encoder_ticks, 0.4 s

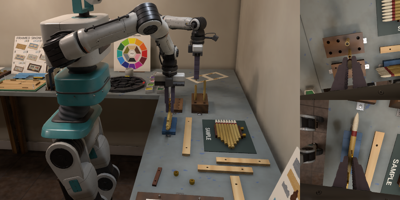R joints 111 -4 -127 90 -65 55 -9, 410 34 91, 0 -1 -100, 100 -4 0, 11. L joints 93 41 -91 81 -88 91 -143, 538 253 179, -1 0 -100, -4 -100 0, 10. Torso joints 394. Base. Camera 447 -1201 628, -9 92 -37, 100 9 -3
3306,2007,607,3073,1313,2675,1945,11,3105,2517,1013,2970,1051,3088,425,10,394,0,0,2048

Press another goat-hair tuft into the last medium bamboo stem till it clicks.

3306,2007,607,3073,1313,2675,1945,0,3116,2435,1021,2808,1050,3103,346,0,394,0,0,2048
